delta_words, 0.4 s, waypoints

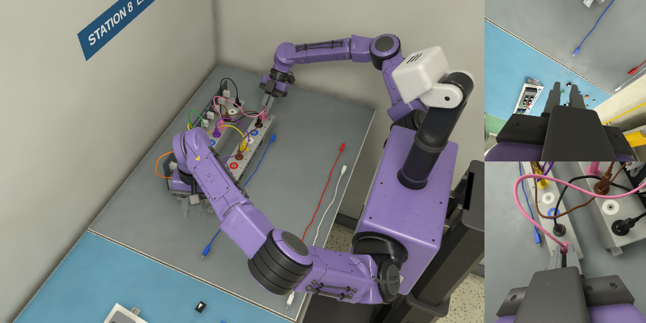R 83 1090 1162, -33 82 -48, -82 0 57, 11. L -127 917 611, -8 98 -16, 100 7 -7, 21. Base. Camera 1149, 0 76 65, 100 0 0

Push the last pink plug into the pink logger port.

R up 2 tipaway 0 open 15 L right 0 B500500500
